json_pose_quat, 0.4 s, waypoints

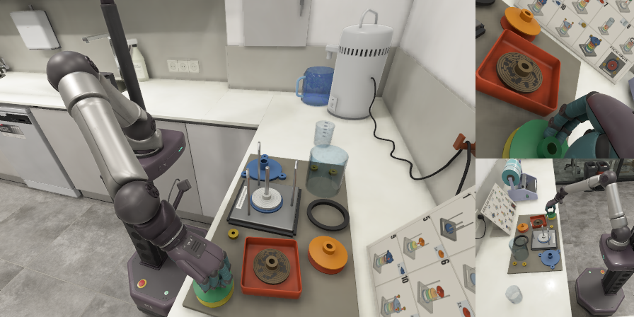R 523 -389 60, 2 0 -100, 100 -3 2, 21, tips 15 28 124, 24 64 125, 7 63 125, -10 40 63, -21 39 57. Base. Camera 689 -626 567, -29 76 -57, 94 33 -5
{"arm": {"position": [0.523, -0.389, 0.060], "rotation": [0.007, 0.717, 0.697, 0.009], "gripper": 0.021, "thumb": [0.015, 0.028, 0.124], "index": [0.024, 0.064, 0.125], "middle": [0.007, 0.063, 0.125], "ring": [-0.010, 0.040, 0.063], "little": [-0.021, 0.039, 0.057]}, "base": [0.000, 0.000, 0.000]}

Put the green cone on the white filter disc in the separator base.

{"arm": {"position": [0.523, -0.387, 0.094], "gripper": 0.006, "thumb": [0.016, 0.040, 0.121], "index": [0.023, 0.057, 0.124], "middle": [0.006, 0.058, 0.123], "ring": [-0.010, 0.040, 0.058], "little": [-0.021, 0.039, 0.053]}}
